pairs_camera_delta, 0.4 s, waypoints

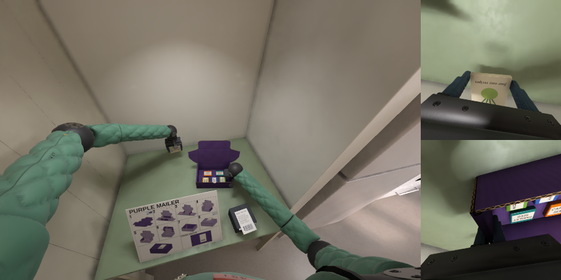R 147 259 1022, -1 39 92, -100 0 -1, 9. L -277 77 1110, -3 65 76, -98 15 -16, 87. Base. Head -5 41. Camera 913, 0 -75 -67

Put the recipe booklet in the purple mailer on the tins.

R: position x=+1 y=-96 z=+108 rotation rx=-0.1 ry=-4.0 rz=-3.6 grip=-9 | L: position x=+0 y=+0 z=+0 rotation rx=+0.1 ry=+0.0 rz=+0.0 grip=-10 | base forward=+0 left=+0 turn_left=+0.0
